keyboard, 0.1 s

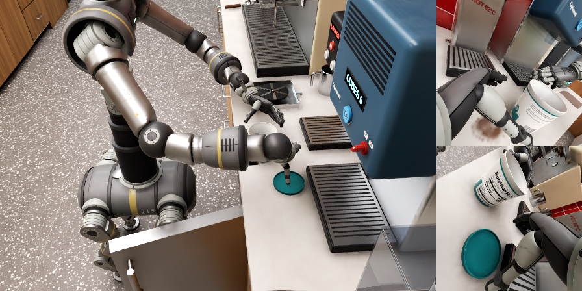R 176 770 772, 31 95 -1, 16 -4 99, 81, tips 13 -22 96, 18 101 97, 3 102 98, -11 102 95, -24 98 78. L 120 753 974, -13 34 -93, -99 0 13, 81, tips 13 20 98, 17 -95 101, 3 -98 101, -11 -99 97, -23 -95 81. Camera 1739, -3 66 75, 100 4 0

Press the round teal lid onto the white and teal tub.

-
